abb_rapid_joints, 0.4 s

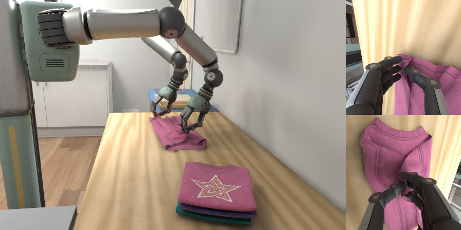R joints 99 17 -132 64 -75 45 -42, 538 -214 48, -43 6 -90, -89 12 44, 0, tips 0 -5 143, 23 3 145, 0 12 148, -23 2 144. L joints 100 -3 -138 65 -67 54 -37, 499 77 39, -49 7 -87, 86 -12 -50, 7, tips 0 12 144, 23 -12 146, 0 -13 147, -23 -12 146. Torso joints 711. Base. Camera 104 -1183 398, 34 90 -27, 94 -35 3
T_ROB_R: MoveAbsJ [98.7,17.1,-131.8,64.0,-75.0,44.8,-41.7], vmax, fine, tool0;
T_ROB_R: g_MoveTo 0.0;
T_ROB_R: Set_thumb [0.0,-4.9,142.6];
T_ROB_R: Set_index [23.0,2.9,144.6];
T_ROB_R: Set_middle [0.0,12.3,147.8];
T_ROB_R: Set_ring [-23.0,2.3,143.7];
T_ROB_L: MoveAbsJ [99.6,-2.9,-137.6,64.6,-67.5,53.6,-36.7], vmax, fine, tool0;
T_ROB_L: g_MoveTo 7.0;
T_ROB_L: Set_thumb [0.0,11.5,143.9];
T_ROB_L: Set_index [23.0,-12.0,146.3];
T_ROB_L: Set_middle [0.0,-13.2,146.7];
T_ROB_L: Set_ring [-23.0,-11.5,146.2];
Set_torso [710.9];
Set_base [0.0,0.0,0.0];

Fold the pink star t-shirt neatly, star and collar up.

T_ROB_R: Set_thumb [0.0,1.5,139.5];
T_ROB_R: Set_index [23.0,3.4,144.6];
T_ROB_R: Set_middle [0.0,1.6,143.7];
T_ROB_R: Set_ring [-23.0,2.7,144.2];
T_ROB_L: MoveAbsJ [101.3,3.1,-131.4,73.7,-64.7,41.0,-30.2], vmax, fine, tool0;
T_ROB_L: g_MoveTo 18.3;
T_ROB_L: Set_thumb [0.0,18.8,144.7];
T_ROB_L: Set_index [23.0,-16.6,146.6];
T_ROB_L: Set_middle [0.0,-16.8,146.5];
T_ROB_L: Set_ring [-23.0,-17.4,146.6];
Set_base [0.0,0.1,0.0];
